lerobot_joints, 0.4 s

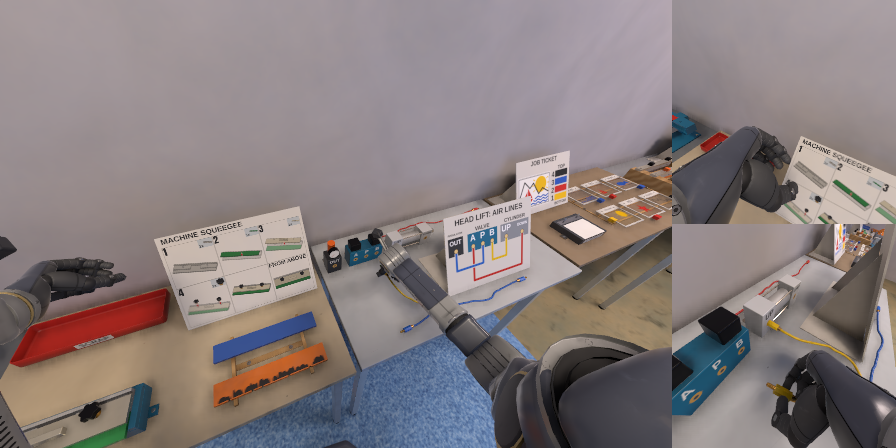R joints 48 37 -68 71 8 -70 101, 574 -317 45, 27 30 -92, 26 -94 -23, 2, tips 19 34 105, 18 58 107, 7 45 62, -10 43 56, -22 42 51. L joints 59 33 -30 121 34 -90 58, 495 328 371, 54 -50 -68, -68 -73 0, 26, tips 15 -26 125, 21 -67 125, 4 -67 125, -12 -68 122, -28 -70 109. Torso joints 727. Base. Camera 115 -21 749, 72 -19 -67, -25 -97 0
{"right_j1.pos": 48.5, "right_j2.pos": 36.7, "right_j3.pos": -68.1, "right_j4.pos": 70.7, "right_j5.pos": 8.3, "right_j6.pos": -69.9, "right_j7.pos": 101.1, "right_grip.pos": 2, "right_thumb_x.pos": 18.6, "right_thumb_y.pos": 34.3, "right_thumb_z.pos": 105.3, "right_index_x.pos": 18.4, "right_index_y.pos": 58.0, "right_index_z.pos": 107.4, "right_middle_x.pos": 6.7, "right_middle_y.pos": 44.8, "right_middle_z.pos": 62.4, "right_ring_x.pos": -9.7, "right_ring_y.pos": 42.8, "right_ring_z.pos": 55.6, "right_little_x.pos": -22.0, "right_little_y.pos": 41.8, "right_little_z.pos": 50.7, "left_j1.pos": 59.4, "left_j2.pos": 33.1, "left_j3.pos": -29.8, "left_j4.pos": 121.2, "left_j5.pos": 34.1, "left_j6.pos": -89.8, "left_j7.pos": 57.8, "left_grip.pos": 27, "left_thumb_x.pos": 15.0, "left_thumb_y.pos": -26.0, "left_thumb_z.pos": 124.5, "left_index_x.pos": 21.0, "left_index_y.pos": -67.5, "left_index_z.pos": 125.2, "left_middle_x.pos": 4.1, "left_middle_y.pos": -67.1, "left_middle_z.pos": 125.4, "left_ring_x.pos": -12.4, "left_ring_y.pos": -68.3, "left_ring_z.pos": 121.7, "left_little_x.pos": -27.6, "left_little_y.pos": -70.4, "left_little_z.pos": 109.2, "t1.pos": 726.8, "forward.pos": 0.0, "left.pos": 0.0, "turn_left.pos": 0.0}

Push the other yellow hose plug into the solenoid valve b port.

{"right_j1.pos": 36.8, "right_j2.pos": 44.0, "right_j3.pos": -62.4, "right_j4.pos": 54.3, "right_j5.pos": 12.0, "right_j6.pos": -68.8, "right_j7.pos": 112.0, "right_grip.pos": 0, "right_thumb_x.pos": 19.2, "right_thumb_y.pos": 42.0, "right_thumb_z.pos": 100.7, "right_index_x.pos": 20.3, "right_index_y.pos": 47.9, "right_index_z.pos": 101.6, "right_middle_x.pos": 6.7, "right_middle_y.pos": 44.8, "right_middle_z.pos": 62.4, "right_ring_x.pos": -9.9, "right_ring_y.pos": 42.1, "right_ring_z.pos": 56.1, "right_little_x.pos": -21.7, "right_little_y.pos": 41.8, "right_little_z.pos": 50.8, "left_j1.pos": 59.4, "left_j2.pos": 33.0, "left_j3.pos": -29.8, "left_j4.pos": 121.2, "left_j5.pos": 34.1, "left_j6.pos": -89.8, "left_j7.pos": 57.7, "left_grip.pos": 27, "left_thumb_x.pos": 15.1, "left_thumb_y.pos": -25.9, "left_thumb_z.pos": 124.5, "left_index_x.pos": 20.9, "left_index_y.pos": -67.5, "left_index_z.pos": 125.7, "left_middle_x.pos": 4.1, "left_middle_y.pos": -67.2, "left_middle_z.pos": 125.4, "left_ring_x.pos": -12.5, "left_ring_y.pos": -68.2, "left_ring_z.pos": 121.7, "left_little_x.pos": -27.5, "left_little_y.pos": -70.8, "left_little_z.pos": 109.3, "t1.pos": 727.2, "forward.pos": -0.1, "left.pos": 0.1, "turn_left.pos": 0.0}
